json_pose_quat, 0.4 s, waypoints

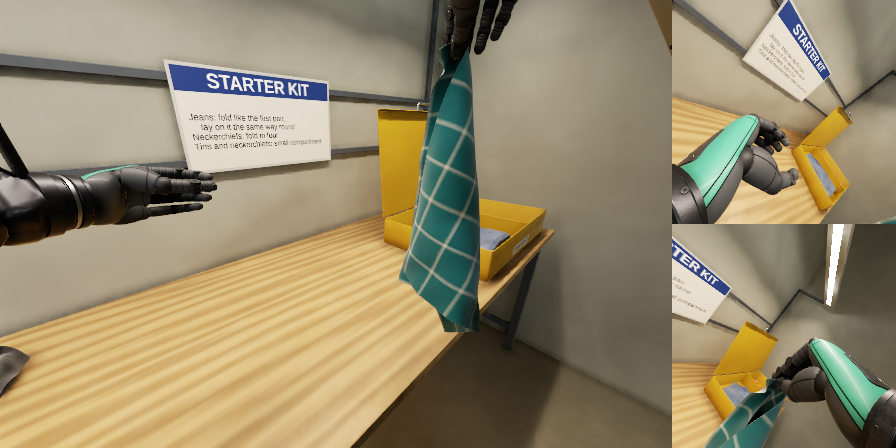R 573 -80 1420, 70 -6 -71, 71 -7 70, 0, tips 15 43 124, 25 50 126, 4 49 126, -13 47 122, -28 49 110. L 495 281 1250, 64 -76 -14, -76 -65 0, 36, tips 15 -21 124, 21 -72 125, 4 -72 125, -13 -73 122, -28 -74 110. Base. Head 10 12. Camera 161 16 1317, 92 17 -35, 17 -99 -3
{"right": {"position": [0.573, -0.080, 1.420], "rotation": [0.278, 0.684, 0.624, 0.256], "gripper": 0.000, "thumb": [0.015, 0.043, 0.124], "index": [0.025, 0.050, 0.126], "middle": [0.004, 0.049, 0.126], "ring": [-0.013, 0.047, 0.122], "little": [-0.028, 0.049, 0.110]}, "left": {"position": [0.495, 0.281, 1.250], "rotation": [0.277, 0.685, -0.317, 0.594], "gripper": 0.036, "thumb": [0.015, -0.021, 0.124], "index": [0.021, -0.072, 0.125], "middle": [0.004, -0.072, 0.125], "ring": [-0.013, -0.073, 0.122], "little": [-0.028, -0.074, 0.110]}, "base": [0.000, 0.000, 0.000], "head": [0.173, 0.210]}

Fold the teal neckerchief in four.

{"right": {"rotation": [0.279, 0.683, 0.624, 0.258], "thumb": [0.018, 0.064, 0.115], "index": [0.019, 0.036, 0.120], "middle": [0.005, 0.041, 0.122]}, "left": {"gripper": 0.035, "index": [0.021, -0.073, 0.125]}, "base": [0.000, 0.000, -0.001], "head": [0.172, 0.213]}
